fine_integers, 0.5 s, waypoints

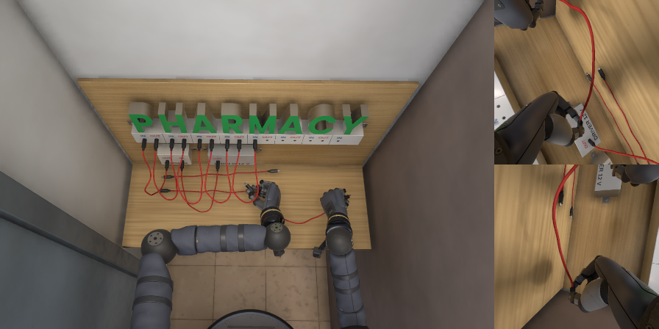R 571 -277 99, 44 -63 -64, 80 60 -4, 2, tips 13 34 124, 16 56 126, 7 45 63, -10 43 56, -22 41 51. L 582 10 143, 54 71 -45, -70 68 24, 0, tips 14 -37 124, 16 -59 125, 7 -45 63, -10 -43 56, -22 -42 51. Base. Camera 190 21 1287, 39 1 -92, 2 -100 0
57069,-27705,9909,10224,20867,-5257,158,1348,3385,12445,1614,5595,12637,650,4490,6288,-994,4331,5595,-2192,4138,5076,58192,1028,14258,-6808,20076,7325,9,1393,-3682,12429,1566,-5923,12529,653,-4459,6323,-978,-4325,5635,-2182,-4163,5127,0,0,0

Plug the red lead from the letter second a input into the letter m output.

58657,-26887,14279,8626,20805,-5338,6,1417,4366,12160,1785,4467,12209,644,4417,6326,-1013,4308,5562,-2143,4119,5088,58471,-5399,24158,-4127,20584,7233,17,1461,-4451,12151,1766,-5023,12229,642,-4457,6398,-993,-4257,5666,-2148,-4165,5125,-1,1,-2
